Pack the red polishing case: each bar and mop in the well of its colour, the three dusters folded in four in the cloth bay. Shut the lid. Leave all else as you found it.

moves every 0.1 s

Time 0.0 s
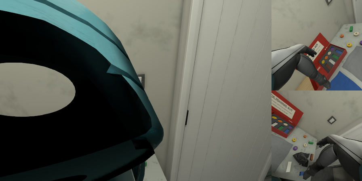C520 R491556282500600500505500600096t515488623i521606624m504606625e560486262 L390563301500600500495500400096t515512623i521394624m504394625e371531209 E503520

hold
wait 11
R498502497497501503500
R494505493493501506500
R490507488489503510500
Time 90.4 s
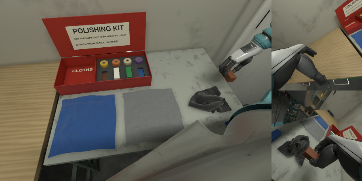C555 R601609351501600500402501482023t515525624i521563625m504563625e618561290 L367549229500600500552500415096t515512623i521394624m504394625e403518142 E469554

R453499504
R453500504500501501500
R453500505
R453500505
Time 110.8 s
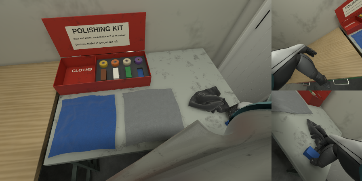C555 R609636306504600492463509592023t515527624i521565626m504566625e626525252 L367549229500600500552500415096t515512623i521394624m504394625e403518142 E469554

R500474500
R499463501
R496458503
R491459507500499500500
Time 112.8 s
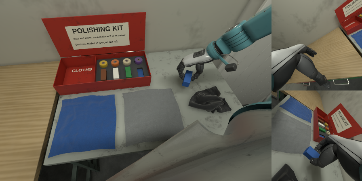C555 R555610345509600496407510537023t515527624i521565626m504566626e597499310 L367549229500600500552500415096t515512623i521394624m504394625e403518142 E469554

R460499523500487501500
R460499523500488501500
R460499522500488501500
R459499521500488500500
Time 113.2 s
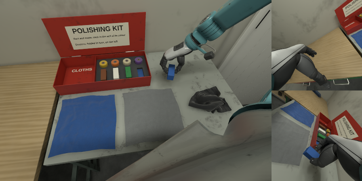C555 R540609353509600497403510522023t515527624i521565626m504566626e582501321 L367549229500600500552500415096t515512623i521394624m504394625e403518142 E469554

R459500521501488500500e467511520
R459500521501488501500e470514518
R460499522500488501500e473518517
R461500522500488501500e475521516
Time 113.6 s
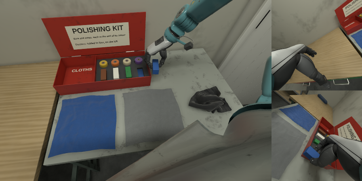C555 R521609363509600498400509502023t515527624i521565626m504566626e569506328 L367549229500600500552500415096t515512623i521394624m504394625e403518142 E469554

R463504521500488500500e477527516
R467510518500488500500e479530514
R478517512e487529511
R488522506
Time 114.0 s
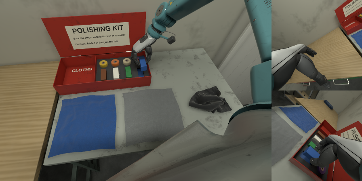C555 R508613370510599499401510486023t515527624i521565626m504566626e560518334 L367549229500600500552500415096t515512623i521394624m504394625e403518142 E469554

R496524502501500501500
R499524500
R500519500500500500500e491511503
R500512501500500500500e486502501
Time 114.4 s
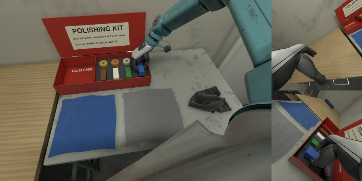C555 R507623371510600500401509486023t515527624i521565626m504566626e557525336 L367549229500600500552500415096t515512623i521394624m504394625e403518142 E469554

hold
hold
hold
Ri500490498m500494498
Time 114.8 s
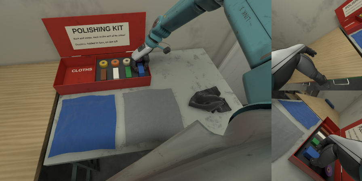C555 R507624371509600500401509486023t515527624i521565626m504566626e555525336 L367549229500600500552500415096t515512623i521394624m504394625e403518142 E469554

hold
R500499500 L500501500
Re501499500 L500505500e502501500
Re502499500 L500511500e503505501
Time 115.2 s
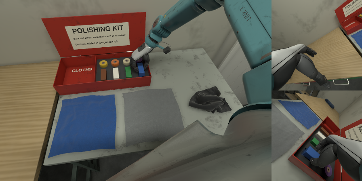C555 R507623371509600500401509486023t515527624i521565626m504566625e555524336 L367549229500600500552500415096t515512623i521394624m504394625e403517142 E469554

Re503500500 L499515501e503510501
Re504500500 L499516501e503512501
Re503501500 L500516500e504513501
Re502501499 L501514499e504512501
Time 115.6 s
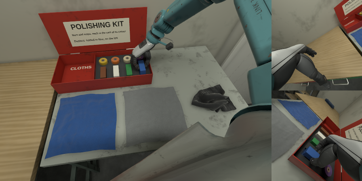C555 R508617369509600500401509486023t515527624i521565626m504566625e558518334 L368550228500600500552500415096t515512623i521394624m504394625e406515141 E469554

R500500500 L500509499e503509500
L500504499
hold
hold
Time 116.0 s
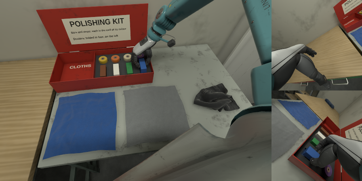C555 R509614368509600500401509486023t515527624i521565626m504566625e558516333 L369549226500600500552500415096t515512623i521394624m504394625e408515140 E469554

hold
hold
L500500500
R500500499
R500501499501500501500
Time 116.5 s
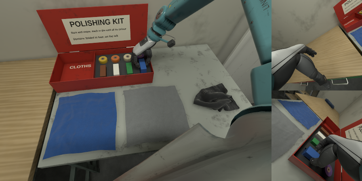C555 R509614368509600500401509486023t515527624i521565626m504566625e558516333 L369549226500600500552500415096t515512623i521394624m504394625e407515140 E469554

R500502499501500502500e510504500
R501504498501501503500e512507501
R501505498e511508501
R500506499e505506501
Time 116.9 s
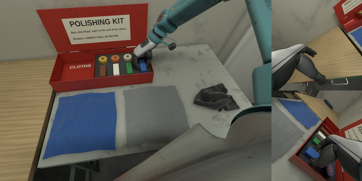C555 R509615367506600501401507487023t515527624i521565626m504566625e562518333 L369549226500600500552500415096t515512623i521394624m504394625e407514140 E469554

R499505500e500504501
R500504500
R500503500
hold
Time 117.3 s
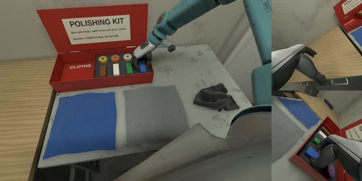C555 R509618367506600501401507487023t515527624i521565626m504566625e562519334 L369549226500600500552500415096t515512623i521394624m504394625e407515140 E469554

hold
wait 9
Rt501508498i500494498m500497498
R499500500t500501500i500499500m500499500
Rt500499500i500501500m500501500
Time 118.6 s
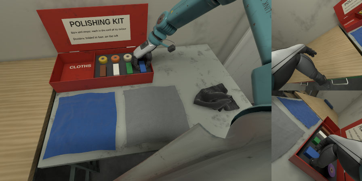C555 R509618368506600501401507487024t515526625i521565626m504566625e562520334 L369549226500600500552500415096t515512623i521394624m504394625e407515140 E469554

Rt500499500i500502500m500502500
R500499500t500499500
hold
Rt500498500i500503500m500503500
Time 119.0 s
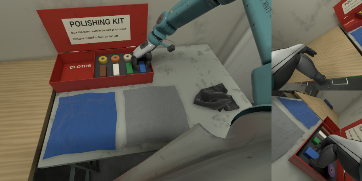C555 R508617368506600501401506487028t515525625i521567626m504568625e562519334 L369549226500600500552500415096t515512623i521394624m504394625e407515140 E469554

Rm500502500
Ri500503500
Rt501500500
Rm500501500
Ri500500499
hold
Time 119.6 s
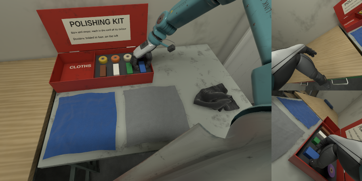C555 R508617368506600501401507487032t515524625i521571626m504570625e562519334 L369549226500600500552500415096t515512623i521394624m504394625e407515140 E469554

hold
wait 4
R499497500
R499493500
R500487500
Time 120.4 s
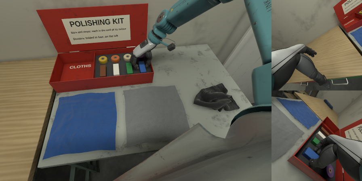C555 R508615368506600501401506487032t515524625i521571625m504571625e562518333 L369549226500600500552500415096t515512623i521394624m504394625e407515140 E469554

R501482500
R500474499
R500467498t500499500e511482492
R499464495500502500500e516481490
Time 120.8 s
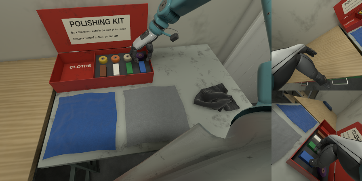C555 R508604367506600501401506488032t515523625i521571625m504571625e565512331 L369549226500600500552500415096t515512623i521394624m504394625e408514140 E469554

R499466489500504501500t500497500i500502500m500502500e515478488
R497471484500509501500i500503500e515477486
R497478481500513502500m500502500e515478485
R496481479500515502500t500497500i500503500m500503500e511476483
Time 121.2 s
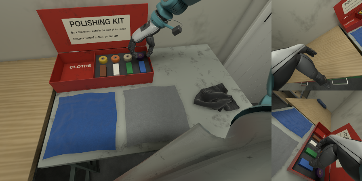C555 R507593360504600501400504502037t515521625i521573625m504573625e571502325 L369549226500600500552500415096t515512623i521394624m504394625e408515140 E469554

R496482476500515502500e505472481
R496482475500515502500t500495500i500504500m500504500
R495481475500515502500t500498500i500502500m500502500
R495482475500515502500t500495500i500504500m500504500
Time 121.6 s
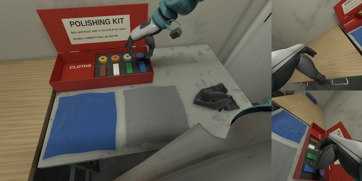C555 R505585350501600501403501524044t515517625i521577625m504576625e572491317 L369549226500600500552500415096t515512623i521394624m504394625e407515140 E469554

R496483477499514502500t500498500i500502500m500502500
R498488483499510501500t500496500i500503500m500503500
R499492489500507501500t500498500e500491490
R499497495e502497496
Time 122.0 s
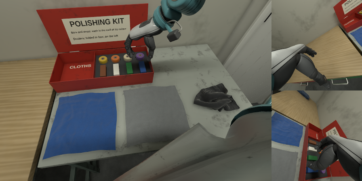C555 R504580344499600501407499537051t515514625i521580625m504580625e571483310 L369549226500600500552500415096t515512623i521394624m504394625e408515140 E469554

Re502500499
R500500500
hold
hold
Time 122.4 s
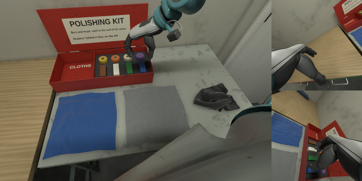C555 R504580343499600500407499537051t515514625i521580625m504580625e571482309 L369549226500600500552500415096t515512623i521394624m504394625e408515140 E469554

B498498496
B491494484
B482490468
B474485453
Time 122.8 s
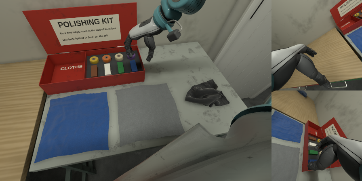C555 R504580343500600500407500537051t515514625i521580625m504580625e569482311 L369549226500600500552500415096t515512623i521394624m504394625e408515138 E469554

B467482442
B462480434
R500500499 B461479432
B462479434
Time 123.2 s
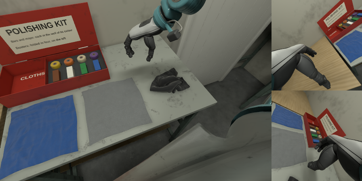C555 R504580343499600500407499537051t515514625i521580625m504580625e567483312 L369549226500600500552500415096t515512623i521394624m504394625e407515138 E469554

B466482440
B473485450
B481489465
B490494481
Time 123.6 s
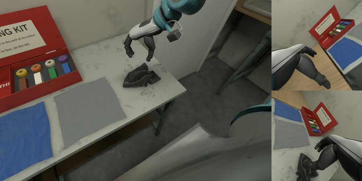C555 R504580343499600500407499537051t515514625i521580625m504580625e570483310 L369549226500600500552500415096t515512623i521394624m504394625e407514140 E469554

hold
hold
hold
hold
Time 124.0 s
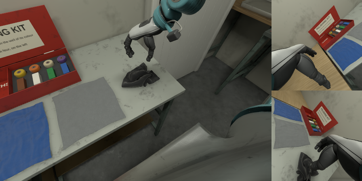C555 R504580343499600500407499537051t515514625i521580625m504580625e572483309 L369549226500600500552500415096t515512623i521394624m504394625e408514140 E469554

hold
hold
hold
E502499
E518498
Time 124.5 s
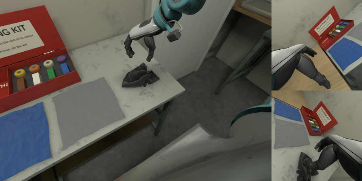C555 R505580343499600500407499537051t515514625i521580625m504580625e572483309 L369549227500600500552500414096t515512623i521394624m504394625e407515140 E469554

E547496
E579493
E599491
E599491
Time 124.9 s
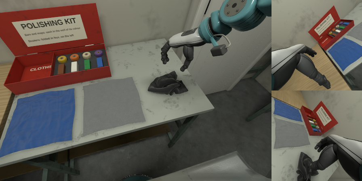C553 R541581336500600501424499565051t515514625i521580625m504580625e593483282 L375550269500600500522500402096t515512623i521394624m504394625e383515175 E488553

E578493
hold
hold
hold
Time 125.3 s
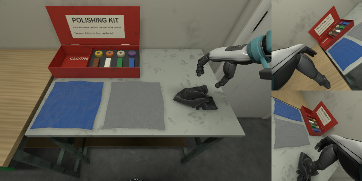C552 R562581325500600501439499580051t515514625i521580625m504580625e602484261 L386550295500600500501500400096t515512623i521394624m504394625e374516200 E500552

hold
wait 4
R502499500500501501500
R505498501501502502500
R509496502502504503500
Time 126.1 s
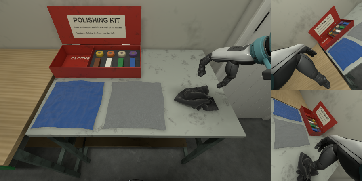C552 R563581325498600501441498581051t515514625i521580625m504580625e604484260 L386550295500600500500500400096t515512623i521394624m504394625e374516201 E500552

R513494503502507505500
R516493503503509507500
R519493503503510509500
R522493502503511510500
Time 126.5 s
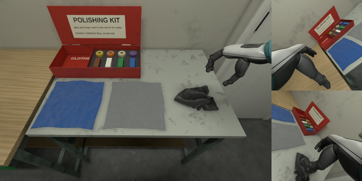C552 R569578326489599506451490587051t515514625i521580625m504580625e611487254 L386550295500600500500500400096t515512623i521394624m504394625e374516201 E500552

R523495502504513512500
R522497500504514514500
R521500499503514516500
R518503499502514518500
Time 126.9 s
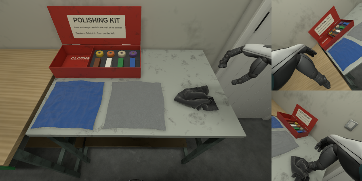C552 R578577327472595514472478593051t515514625i521580625m504580625e623497243 L386550295500600500500500400096t515512623i521394624m504394625e374516201 E500552

R513507499502514519500
R506511499501512521500
R497515498500510522500
R487517499499509523500
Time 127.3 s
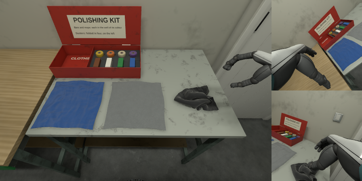C552 R580580327448582522496472596051t515514625i521580625m504580625e633516235 L386550295500600500500500400096t515512623i521394624m504394625e374516201 E500552

R477518501498507523500e513558496
R468518504497504523500e508561504
R461517508496502520500e502564511 Le499502501
R456517512495502515500e495562519
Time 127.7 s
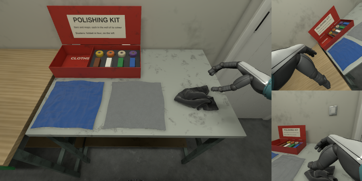C552 R567586328426563524512477597051t515514625i521580625m504580625e637540236 L386550295500600500500500400096t515512623i521394624m504394625e374516201 E500552

R452516516494502507500e489557528
R453517520493502498500e484548538
R459515520492501491500e481536541
R465512516493500485500e479524542
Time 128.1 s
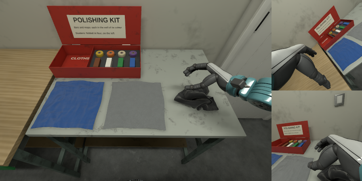C552 R548593335426565519514487598051t515514625i521580625m504580625e631561250 L386550295500600500500500400096t515512623i521394624m504394625e374516201 E500552

R470508511493499482500e478515541
R475505508494498480500e478508540
R478503505494496479500e478502539
R482500501495495478500e478497537
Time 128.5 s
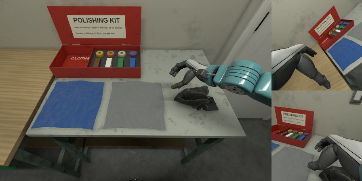C552 R537597338446584510508493599051t515514625i521580625m504580625e621565266 L386550295500600500500500400096t515512623i521394624m504394625e374516201 E500552

R485497498495495479500e477494535
R488494497496496479500e478491532
R491493496497496480500e480489528
R493492495498496482500e481488524
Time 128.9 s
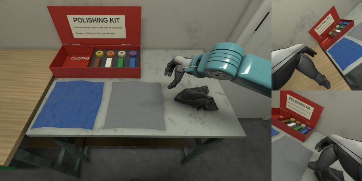C552 R533596337473596503500497600051t515514625i521580625m504580625e612562280 L386550295500600500500500400096t515512623i521394624m504394625e374516201 E500552

R496492495498496483500e483488521
R498492496499496485500e485488517
R499492497499497488500
R499494497499498491500
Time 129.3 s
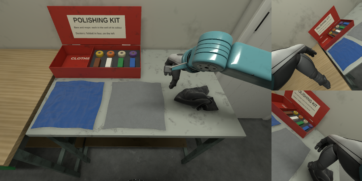C552 R533593335494600500494500600051t515514625i521580625m504580625e606557287 L386550295500600500500500400096t515512623i521394624m504394625e374516201 E500552

R500496498500499494500
R500498499500500496500
hold
R500500500500500500500
